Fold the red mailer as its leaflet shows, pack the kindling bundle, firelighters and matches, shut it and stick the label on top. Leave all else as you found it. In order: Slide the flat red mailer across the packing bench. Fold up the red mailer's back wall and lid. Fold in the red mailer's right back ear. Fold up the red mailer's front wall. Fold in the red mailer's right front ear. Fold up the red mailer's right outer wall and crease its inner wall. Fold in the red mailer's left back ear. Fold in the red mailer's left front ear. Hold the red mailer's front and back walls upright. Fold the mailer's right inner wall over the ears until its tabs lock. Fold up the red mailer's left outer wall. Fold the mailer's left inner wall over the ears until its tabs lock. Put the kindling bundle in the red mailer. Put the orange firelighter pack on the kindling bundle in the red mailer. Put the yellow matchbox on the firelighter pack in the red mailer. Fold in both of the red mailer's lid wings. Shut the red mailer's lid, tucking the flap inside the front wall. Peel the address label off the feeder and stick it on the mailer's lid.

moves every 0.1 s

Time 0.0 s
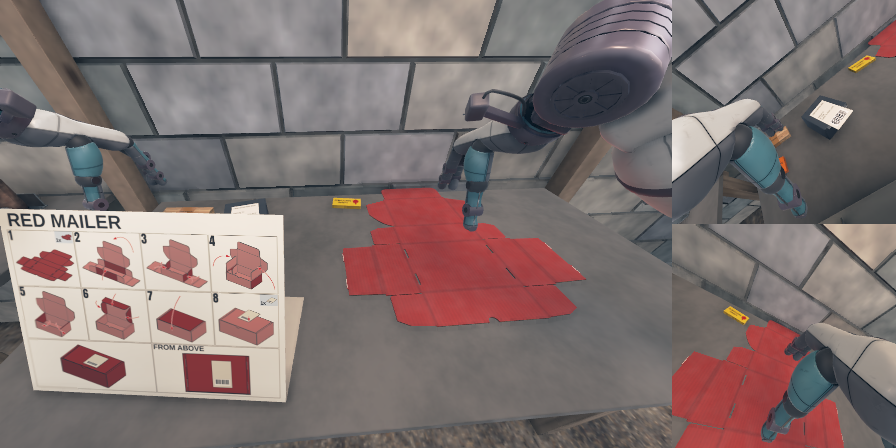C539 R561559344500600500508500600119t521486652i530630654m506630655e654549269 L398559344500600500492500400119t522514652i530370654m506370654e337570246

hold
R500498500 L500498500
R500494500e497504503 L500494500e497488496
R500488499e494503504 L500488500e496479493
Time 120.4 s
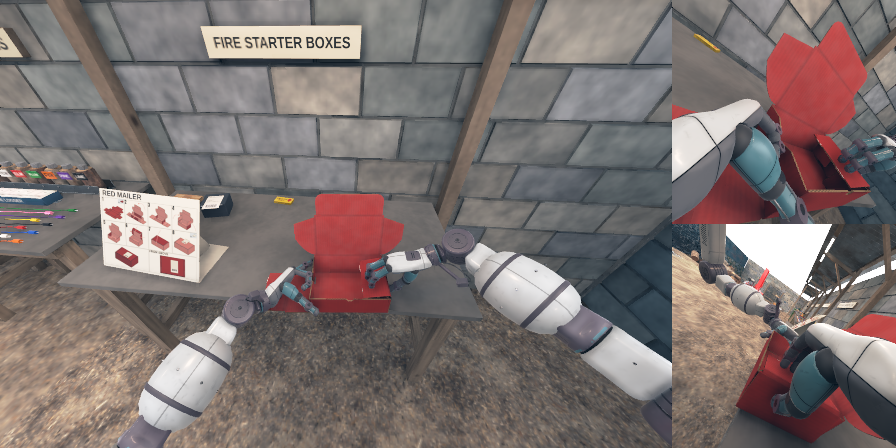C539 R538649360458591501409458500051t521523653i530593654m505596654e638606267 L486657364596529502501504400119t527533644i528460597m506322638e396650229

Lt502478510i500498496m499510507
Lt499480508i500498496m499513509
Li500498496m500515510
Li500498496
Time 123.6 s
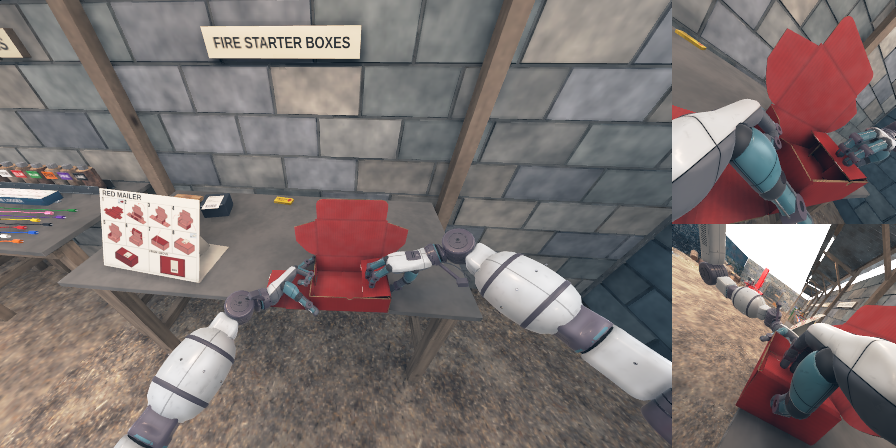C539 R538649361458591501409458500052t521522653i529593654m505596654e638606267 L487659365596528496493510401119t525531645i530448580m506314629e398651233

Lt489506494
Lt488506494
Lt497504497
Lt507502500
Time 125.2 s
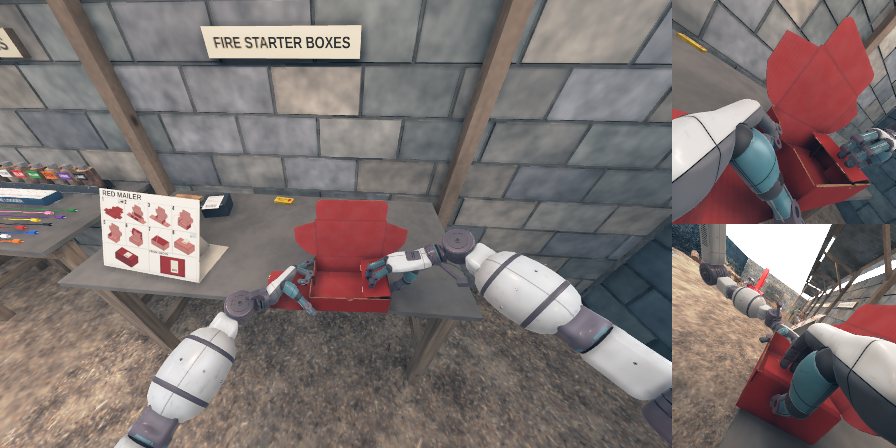C539 R538649360458591501409458500052t521522653i529593654m505596654e638606267 L486659366596529497494511401119t517536641i530448580m506328642e398651233

Lt500499500
Lt510496503m500511507
Lt510492505
hold
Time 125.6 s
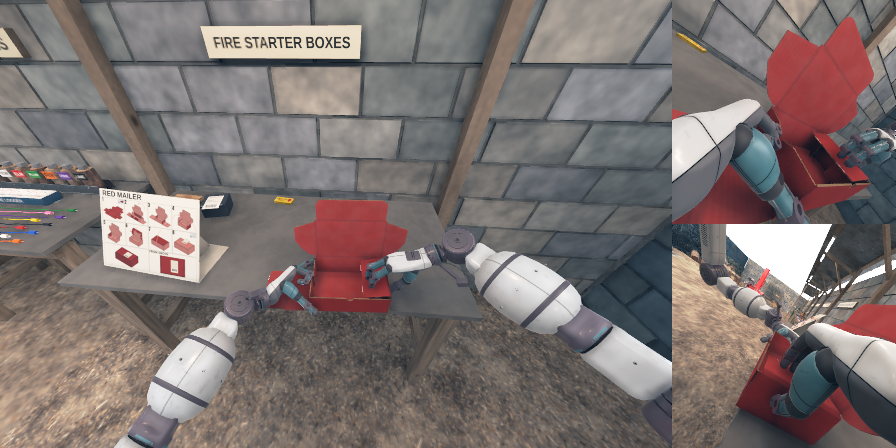C539 R538649360459591501409459500052t521522653i529593654m505596654e638606267 L486659365596529497493511401119t522532644i530448580m506330643e398651233

Lt510496503
Lm501510506
Lt506498501
Lt501498501
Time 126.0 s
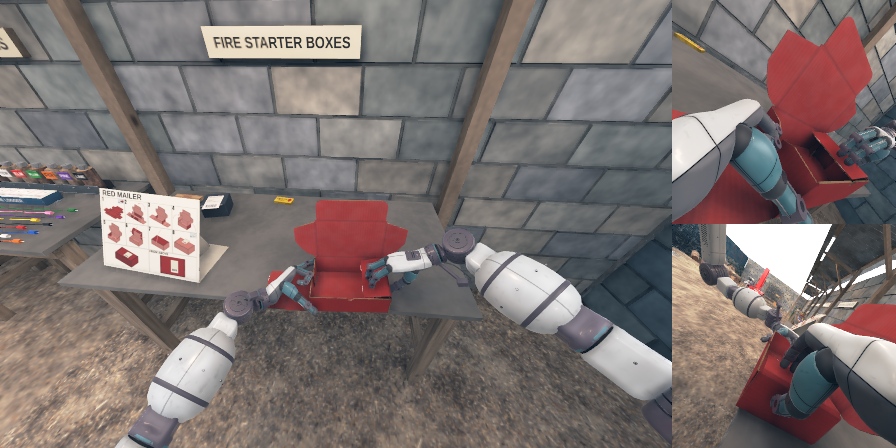C539 R538649360459591501409459500052t521522653i530593654m506596654e638606267 L486659365596529496493512401119t525531645i530448580m507330642e399651233

hold
Lt502497502
Lt504497502
Lt506498501
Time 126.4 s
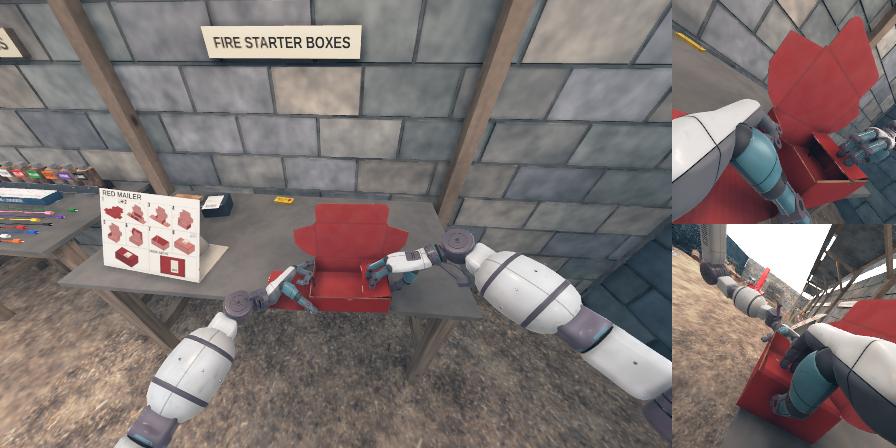C539 R538650360459591501409459500051t521523653i530593654m506595654e638606267 L486659365596529496493511401118t523529646i530448580m507332644e399651233

Lt506500500
hold
R498507499499500502500
R502502499499502508500
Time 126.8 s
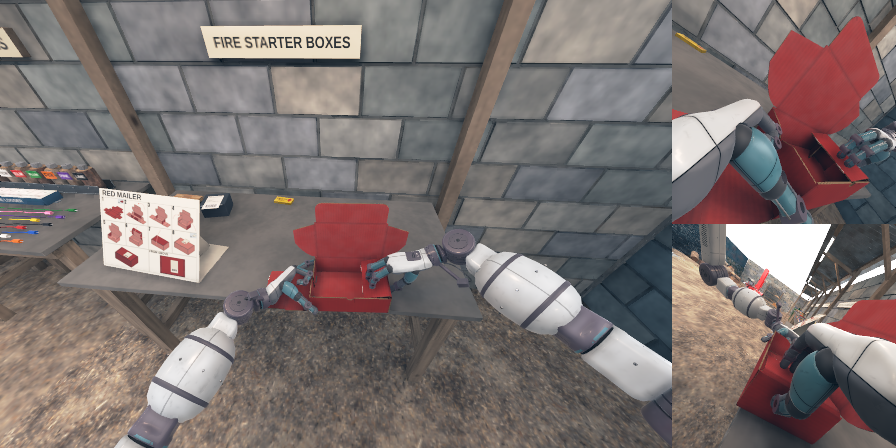C539 R538649360457590501410457500050t521523653i530592654m506595654e638606267 L486659365596529497493511401119t525530645i530448580m507333644e399651233

R505499498500504512500
R508499498500504513500
R510500498500503511500t501499501i500502501m500502501
R513501499501502509500
